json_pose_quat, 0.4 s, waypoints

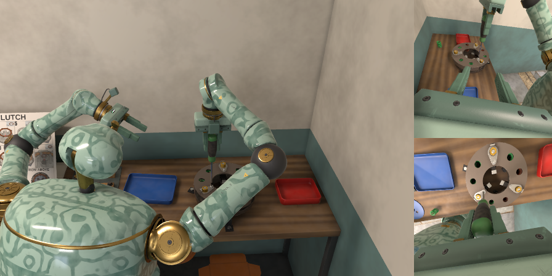R 503 -235 270, 0 0 -100, 37 -93 0, 29. L 488 11 286, 0 -91 -42, -100 0 -1, 52. Base. Camera -514 -491 991, 81 22 -55, 27 -96 2
{"right": {"position": [0.503, -0.235, 0.270], "rotation": [0.000, 0.982, 0.191, 0.001], "gripper": 0.029}, "left": {"position": [0.488, 0.011, 0.286], "rotation": [0.379, 0.596, -0.596, 0.383], "gripper": 0.052}, "base": [0.000, 0.000, 0.000]}

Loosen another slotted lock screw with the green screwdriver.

{"right": {"position": [0.503, -0.236, 0.268], "rotation": [0.002, 0.800, 0.600, -0.001], "gripper": 0.019}, "left": {"position": [0.487, 0.011, 0.285], "rotation": [0.376, 0.597, -0.598, 0.380]}}
